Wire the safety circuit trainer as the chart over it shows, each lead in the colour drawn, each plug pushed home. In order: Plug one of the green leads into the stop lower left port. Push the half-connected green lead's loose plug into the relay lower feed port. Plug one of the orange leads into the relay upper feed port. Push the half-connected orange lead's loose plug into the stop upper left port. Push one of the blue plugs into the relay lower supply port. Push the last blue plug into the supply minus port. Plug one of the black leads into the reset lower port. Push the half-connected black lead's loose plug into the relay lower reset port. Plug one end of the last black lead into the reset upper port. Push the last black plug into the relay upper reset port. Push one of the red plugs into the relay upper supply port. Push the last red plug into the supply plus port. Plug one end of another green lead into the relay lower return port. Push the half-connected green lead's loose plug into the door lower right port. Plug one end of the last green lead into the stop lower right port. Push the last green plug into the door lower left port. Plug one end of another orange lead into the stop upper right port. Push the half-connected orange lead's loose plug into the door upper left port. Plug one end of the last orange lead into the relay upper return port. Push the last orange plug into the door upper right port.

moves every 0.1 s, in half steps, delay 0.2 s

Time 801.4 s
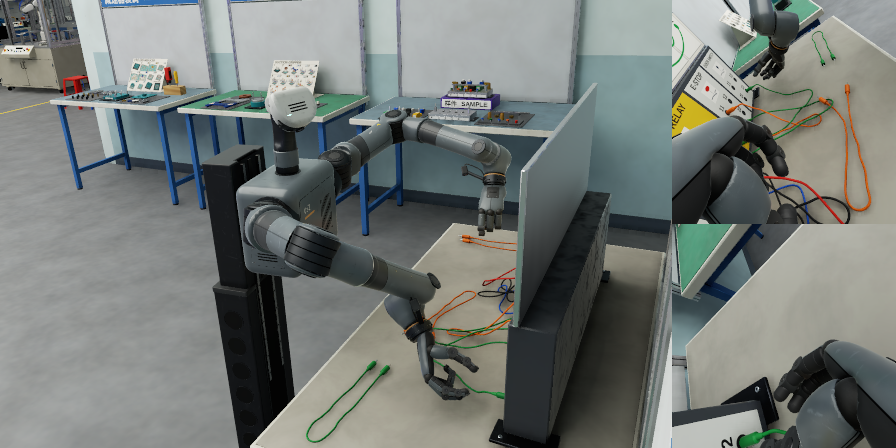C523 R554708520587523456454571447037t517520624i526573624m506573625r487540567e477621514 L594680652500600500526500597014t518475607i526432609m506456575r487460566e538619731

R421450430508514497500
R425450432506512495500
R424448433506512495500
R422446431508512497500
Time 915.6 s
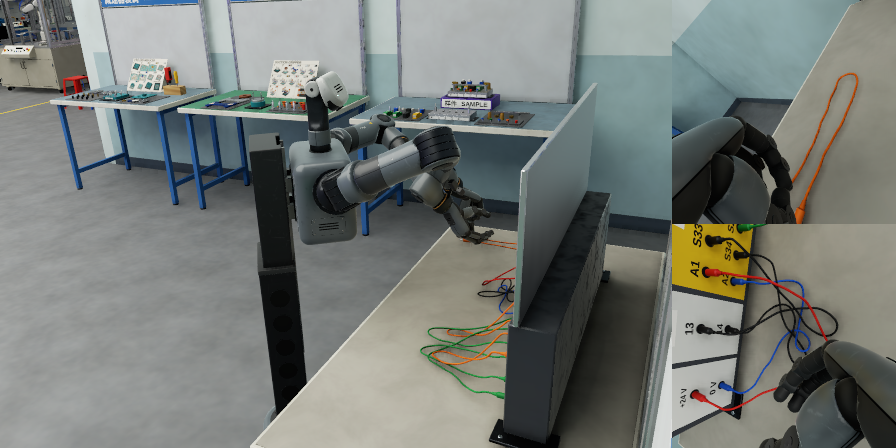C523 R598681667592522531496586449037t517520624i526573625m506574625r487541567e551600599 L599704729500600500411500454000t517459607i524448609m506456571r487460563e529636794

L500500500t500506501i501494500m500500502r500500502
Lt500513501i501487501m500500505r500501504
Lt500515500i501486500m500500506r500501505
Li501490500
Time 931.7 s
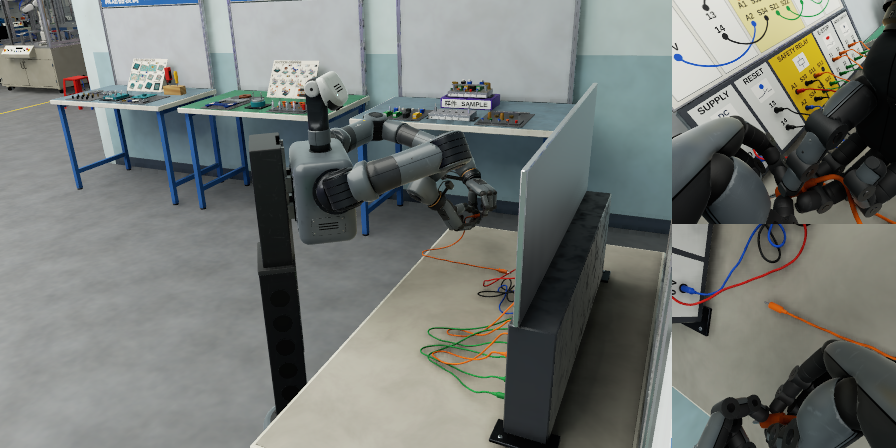C523 R599692708586518547504591458003t517534623i524558625m506549624r487540566e565612631 L605693709504593463457535583001t518467607i525445609m506455564r486457557e525634798

Rt502521492i499486495m500491495r500500497
Ri499485494r500500497
Rt503522491r500500497 Lt501492497
Rt503523491i499484494m500492495 Lt501496499i500504499
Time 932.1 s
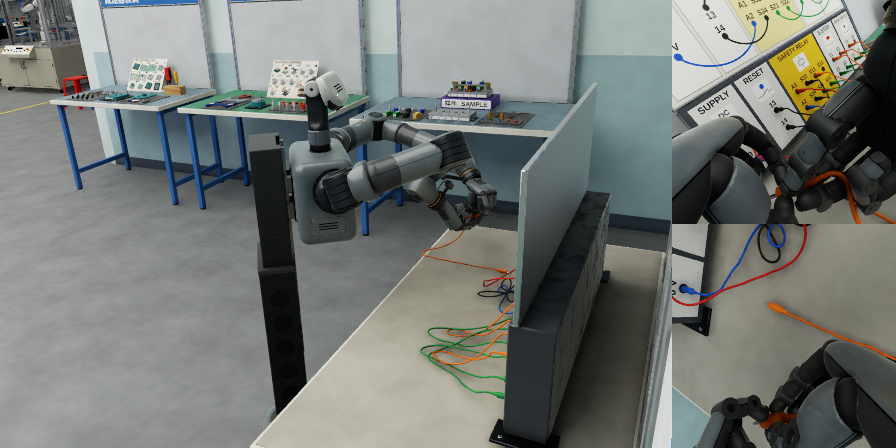C523 R599692708586518547504591458001t517535623i524558625m506547623r487540561e565612631 L605693709505593463457535583001t518467607i525445609m506455564r486457557e525634798

Rm500491495r500501497 Lt500501500i500499500
Rt503524491i499483494
Rt503524490i498482493m500491495 Lt500501499i500498499
Rt503525490i498481493r500501499 Lt500502500i500498500
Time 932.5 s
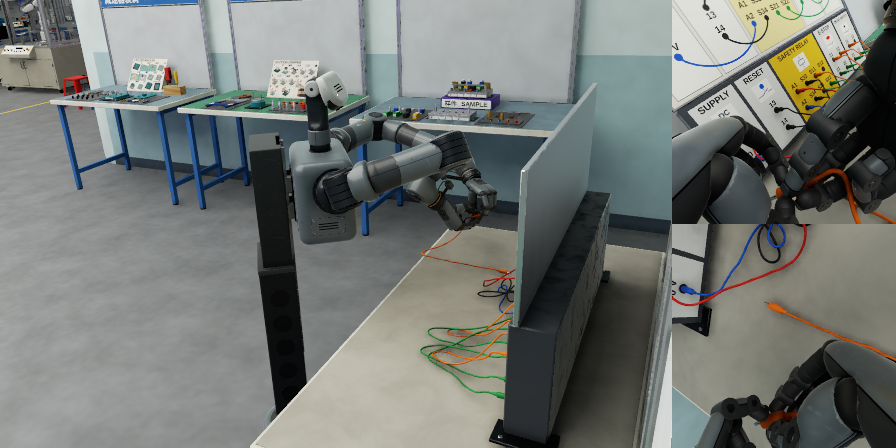C523 R599692708586518547504591458000t517536622i524558625m506546622r487541559e565612631 L605693710505593463457535583002t518468608i525444609m506455564r486457557e524634798

Rt503525489i498480492m500491495 Lt500503500i500496500
Rr500501499 Lt500508501i501488501m500501505r500502504
Lt499509501i501489500m500500506r500501505
Rt503521492i498482493m500494496 Lt499504500i500494500m500500506r500501505
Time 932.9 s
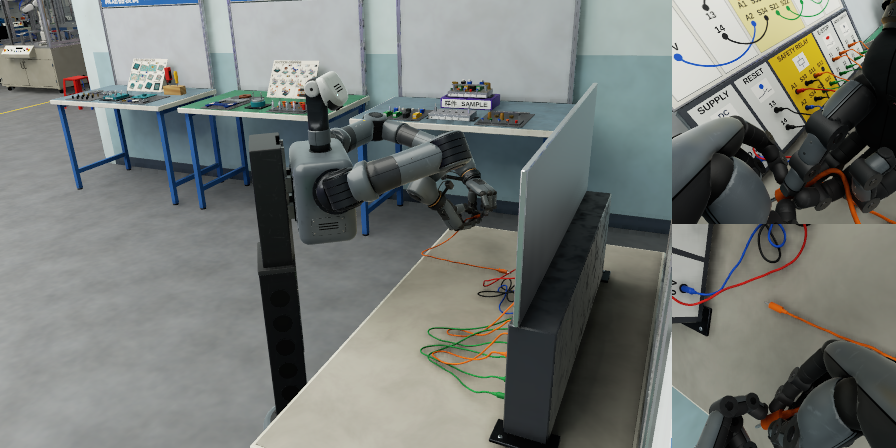C523 R599692708586518547504591458000t516538622i525559626m506544622r487542557e565612631 L605693709504593463457535583007t518472607i525440609m506455564r486457557e524634798

R500500500t503520493m500494497 Lt499498500m500500506r500501505
L501498502r500501505
Rt503521492 L504494502m500501504
L510486510
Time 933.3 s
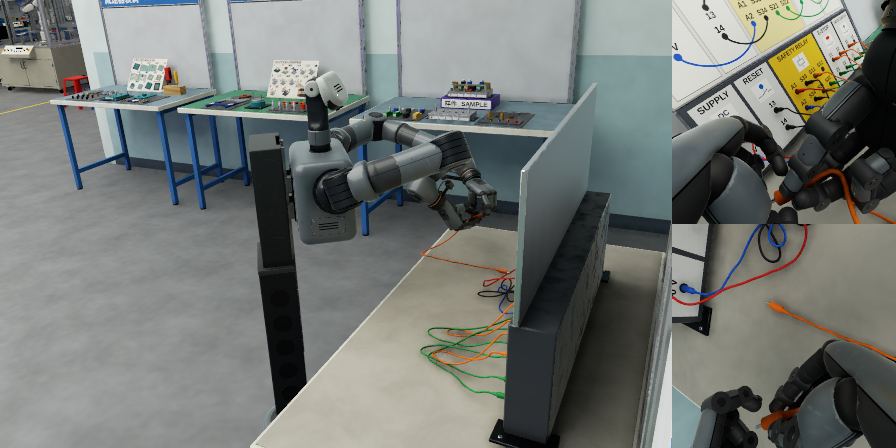C523 R599692708586518547505591458000t516537623i525559626m506544622r486543556e565612631 L605693709504593463457535583016t517477608i526432609m506456572r487459564e525634798

L516476520502502499500m500500501
R499500496 L508472545507510499500
R499500493 L489474570513522497500
R498498468497506500500 L473478591518530496500e472486517
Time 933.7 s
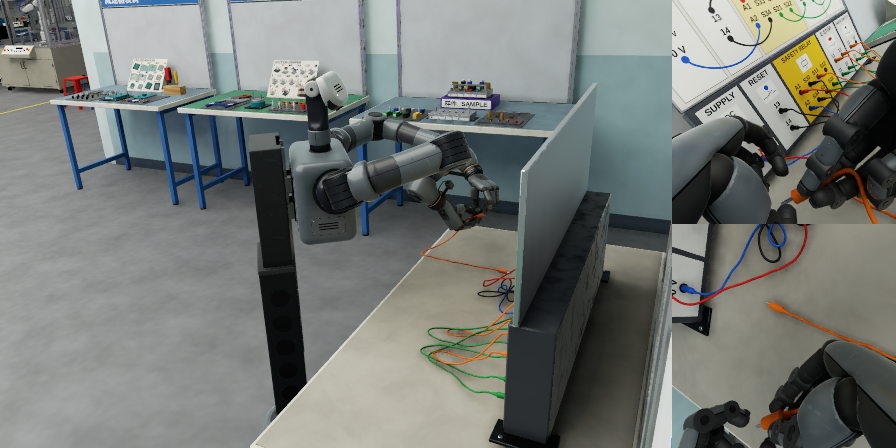C523 R599692708586518548504591458000t516537623i525559626m506544622r486543556e565612631 L607689713504593464458535584014t517475608i526432609m506456575r487459566e525634798

R494494438494512502500e491482469 L463482601520534497500e471482518
R492492412494516502500t503522491i498481493m500493496e488474453 L458482602522534498500e472482512
R491490395493520501500t504525489i498479492m500491495e485476443 L457484603522536498500e474482513
R492492387491522502500t504528487i498478491m500490494e482480435 L457482603522536498500
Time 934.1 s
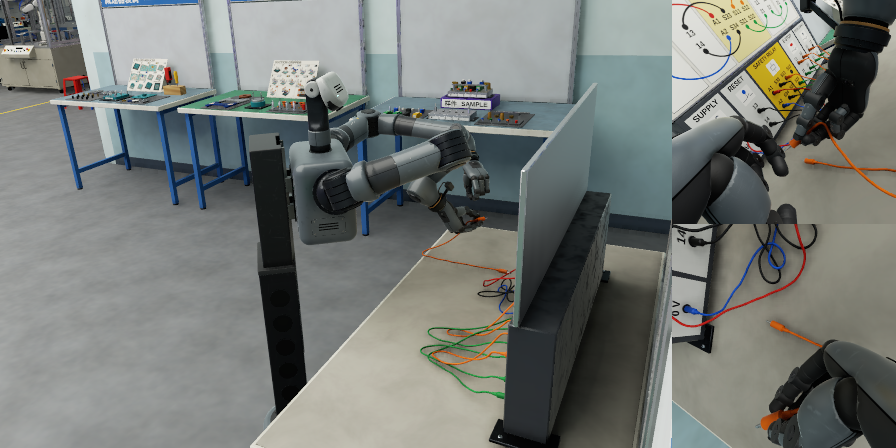C523 R599691699588520542501589455000t516537623i525559626m506544622r486543556e564610627 L601685733501597476478524595014t517475608i526432609m506456575r487459566e519632801

R493492385490522503500t505530486i498477491m500489493e476482435 L458484605523536497500
R494492387490522500500e473484434 L462486597522534498500
R493492388490522500500i498476490e469486432 L466486583520528499500
R493492388491522502500t505531485e464488432 L476490557513520500500
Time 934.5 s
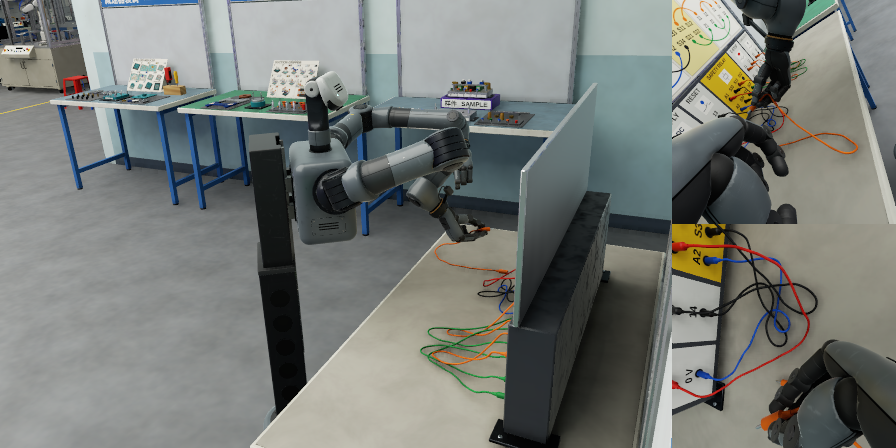C523 R597690674593523527493586450000t516537623i524558626m506543622r486543556e560605613 L593682756500600492504508600014t517475608i526432609m506456575r487459566e513628804

R493490385491522502500e457490430 L487496528507510499500
R493490385488522502500e453492428 L495500509
R494492387488522502500e450498430
R493492385491522502500e440502430 L500500500501500502500
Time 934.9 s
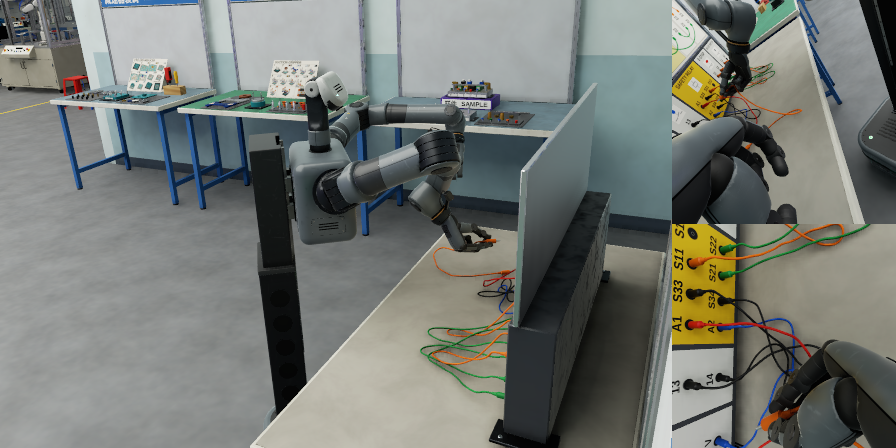C523 R595688650596526511484583446000t516537623i524558627m506543622r486543556e552602598 L588680766501600499516501599014t517475608i526432609m506456575r487459566e510626805

R493492385491522502500
R493490385490524500500
R493490388490524500500
R493492388490522500500e416536434
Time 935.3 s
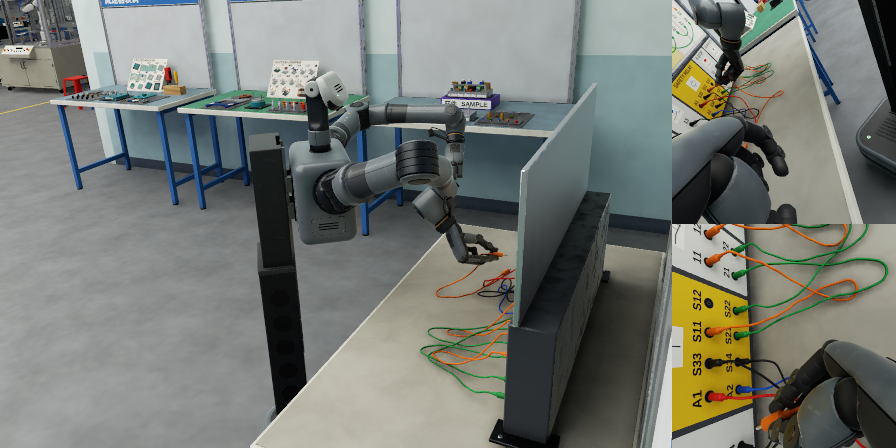C523 R593686625596527494474579444000t516537623i524558627m506543622r486543556e538603582 L588680766500600500516500599014t517475608i526432609m506456575r487459566e510626805

R493494388490522500500e413544439
R497506393491522502500e431538458
R502520406491520502500
R508536420491518502500t505530486i498476490
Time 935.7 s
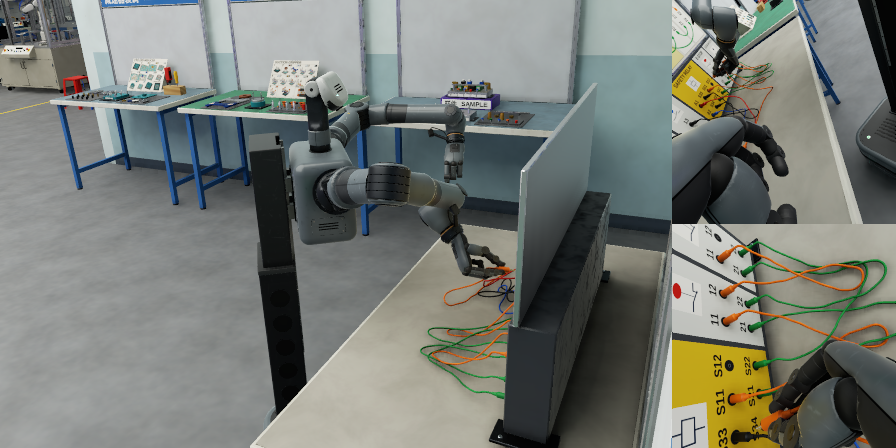C523 R591685601593527477464575444000t516537623i524558627m506543622r486543556e520610567 L588680766500600500516500599014t517475608i526432609m506456575r487459566e510626805

R511546430493516501500t504527488i498478491m500491494
R509544444494514502500t503523491i498480493m500493496
R506534459496510501500t504526489i498479492m500492495
R503520475t504528488i498478491m500491494 L500498500
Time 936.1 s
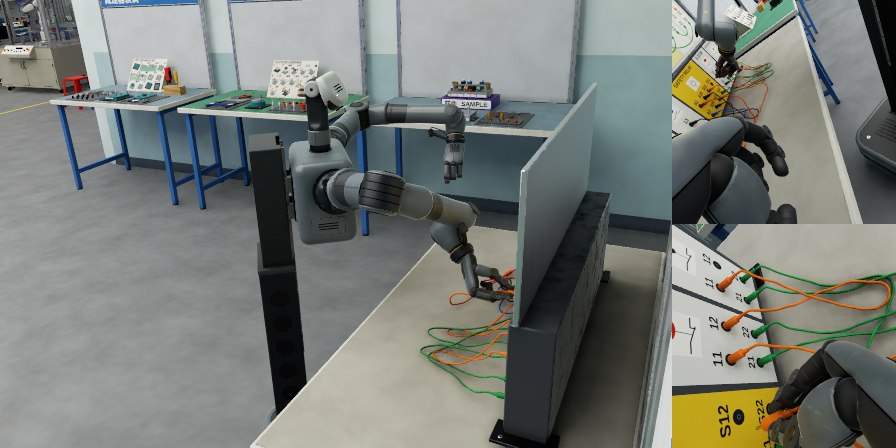C523 R592693583589527464456571445000t516537623i524558627m506543622r486543556e516614565 L588680766500600500516500599014t517475608i526432609m506456575r487459566e510626805

Rt503523491i498480493m500493496
hold
hold
hold
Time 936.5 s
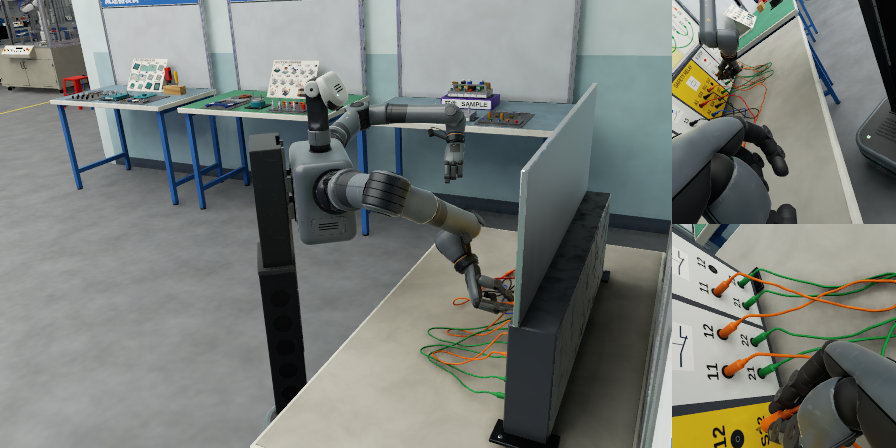C523 R593697579588526461455570445000t516537623i524558627m506543623r486543556e519614565 L588680766500600500516500599014t517475608i526432609m506456575r487459566e510626805

R516502498496508495500e527504509
R529502495495514491500e548504518
R533504494495512491500e546500519
R529502492497508492500
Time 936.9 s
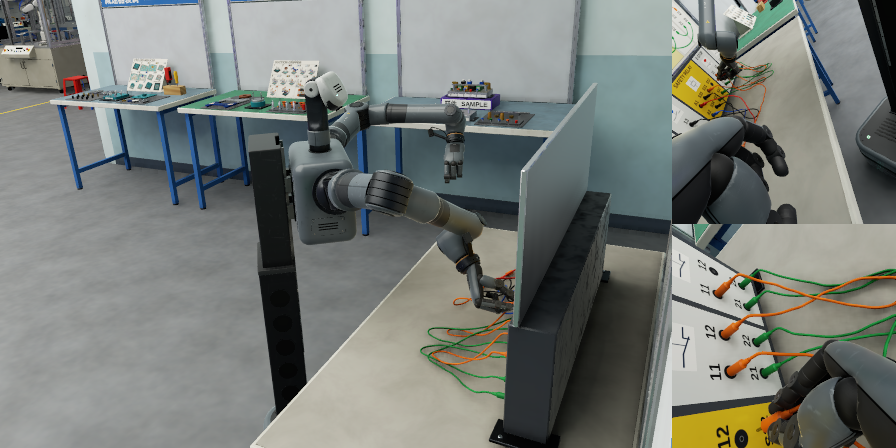C523 R594697578588525459454570445000t516537623i524558627m506543623r486543556e521615566 L588680766500600500516500599014t517475608i526432609m506456575r487459566e510626805

R524500489
R521498488
R521498488
R526500487500500500500t504526489i498479492m500492495
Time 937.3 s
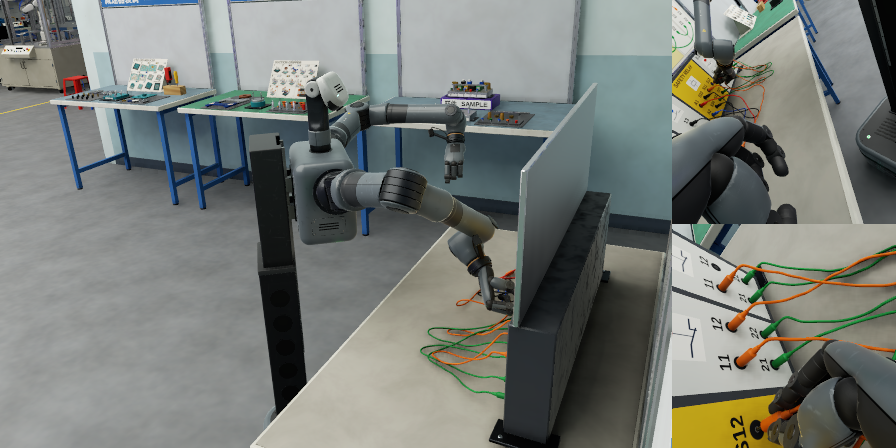C523 R601697576586519452454571447000t516537623i524558627m506543623r486543556e528615569 L588680766500600500516500599014t517475608i526432609m506456575r487459566e510626805

R526500487t504529487i498477491m500491494
R527500486t505532485i498475490m500489493
hold
hold
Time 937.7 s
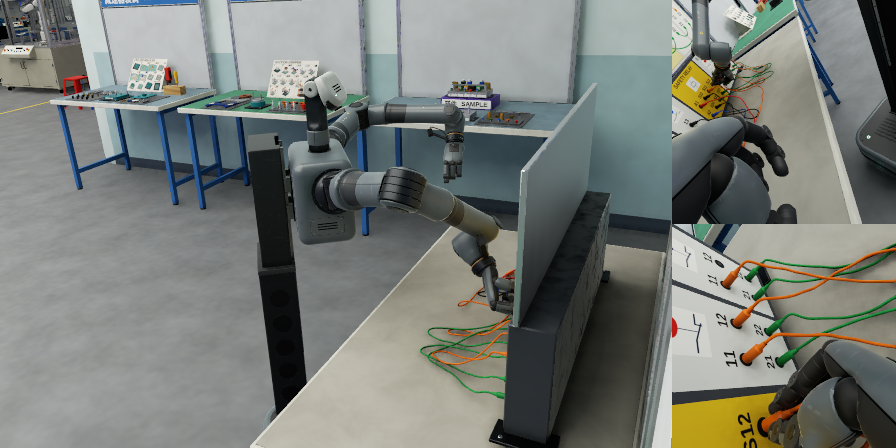C523 R603697575586519452454571447000t516537623i524558627m506543622r486543556e529615570 L588680767500600500516500599014t517475608i526432609m506456575r487459566e510626805

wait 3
R515500490t505530486i498479492m500491493
R512502493t503516494i499488495m500503499r500499503
R505502496t501495500i501506499m500519502r500499505
R498502501t501482501i501509498m500530505r500497507
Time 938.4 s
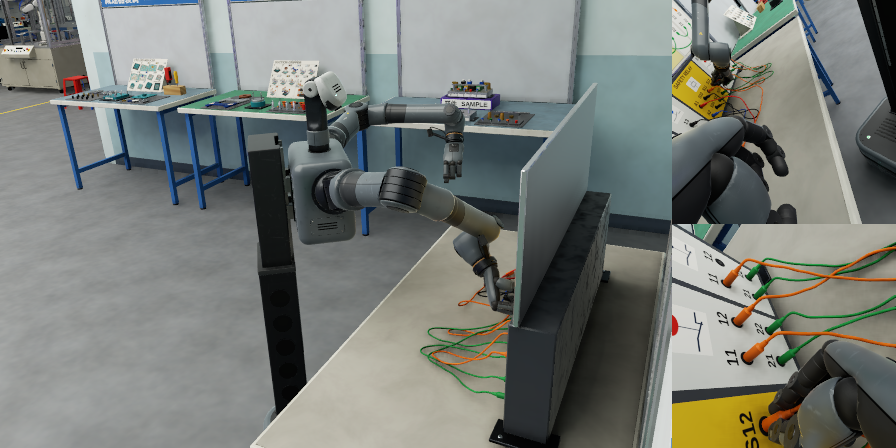C523 R603697575586520452454571447000t516537623i524558627m506543622r486543556e529615570 L588680767500600500516500599014t517475608i526432609m506456575r487459566e510626805

R487502506t501480501i501514498m500527503r500498508
R474500513i501513498m500517500r500499508
R455494523t500495500i501507500m500505499
R442488533t500500499m500501500r500501501
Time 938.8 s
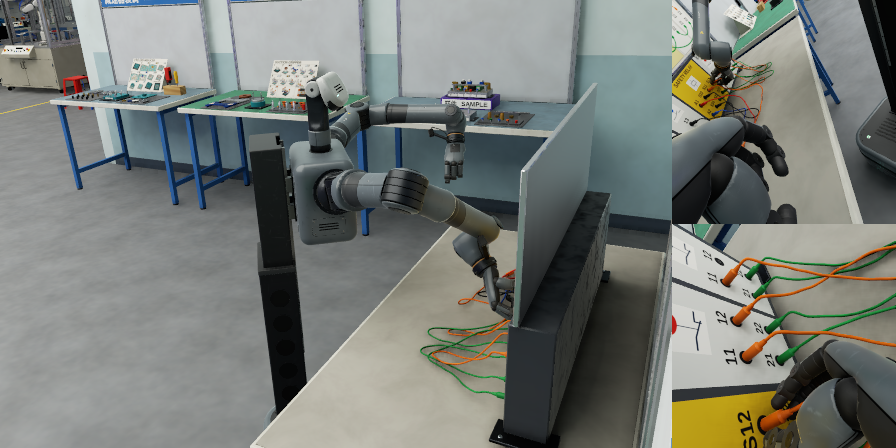C523 R603697575586519452454571447020t517528624i525564625m506565626r487540562e529615570 L589680766500600500516500599014t517475608i526432609m506456575r487459566e510626805

R445472544500496500500t500501500i500499500m500499500
R460458555503492500500t500501500i500499500r500500498
R489458576506482501500m500499500
R518466593508472501500e521480517
